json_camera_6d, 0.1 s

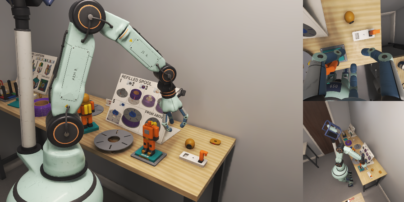R 100 104 1078, 20 86 48, 29 42 -86, 46, tips 0 -32 146, 27 15 147, -27 16 146. Base. Camera 1550, 1 -92 -39
{"arm": {"position": [0.100, 0.104, 1.078], "rotation": [0.937, -0.307, 0.164, 0.287, 0.416, -0.863], "gripper": 0.046, "thumb": [0.000, -0.032, 0.146], "index": [0.027, 0.015, 0.147], "middle": [-0.027, 0.016, 0.146]}, "base": [0.000, 0.000, 0.000]}

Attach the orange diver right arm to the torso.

{"arm": {"position": [0.152, 0.123, 1.077], "rotation": [0.789, -0.491, 0.369, 0.502, 0.168, -0.848], "gripper": 0.047, "thumb": [0.000, -0.032, 0.146], "index": [0.027, 0.015, 0.147], "middle": [-0.027, 0.016, 0.146]}, "base": [0.000, 0.000, 0.000]}
